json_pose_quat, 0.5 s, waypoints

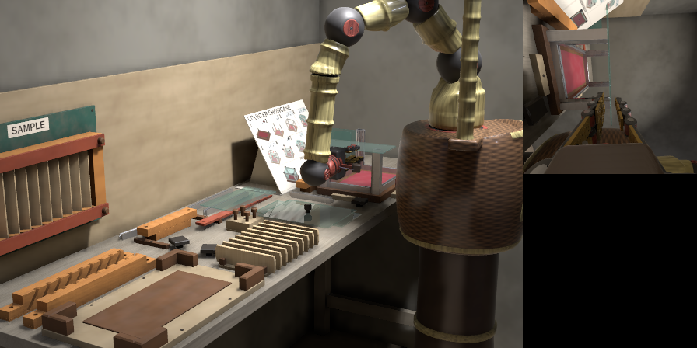R 343 11 1029, -11 -99 0, 1 0 100, 22. Base. Camera -363 2242 1556, 41 -88 -25, -91 -42 -1
{"arm": {"position": [0.343, 0.011, 1.029], "rotation": [0.705, 0.707, -0.036, -0.041], "gripper": 0.022}, "base": [0.000, 0.000, 0.000]}

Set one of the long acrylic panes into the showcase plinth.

{"arm": {"position": [0.334, -0.056, 1.030], "rotation": [0.707, 0.705, -0.037, -0.035]}}
